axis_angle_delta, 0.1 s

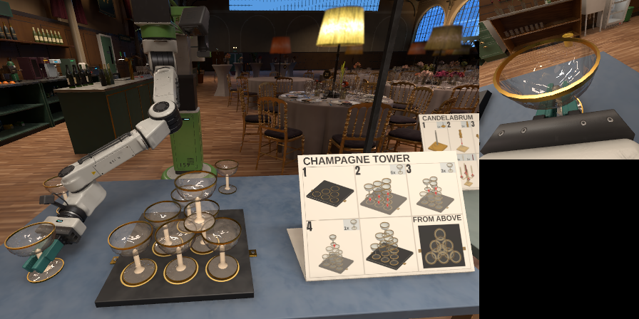R 1033 -189 36, 92 -17 -34, -18 -98 0, 15. Base. Camera 1490 280 487, -92 5 -38, 6 100 -1

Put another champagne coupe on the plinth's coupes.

position: 0.0 0.3 2.5; rotation: -0.23 -0.03 0.97 0.3; gripper: 0.0
base: 0.0 0.0 0.0
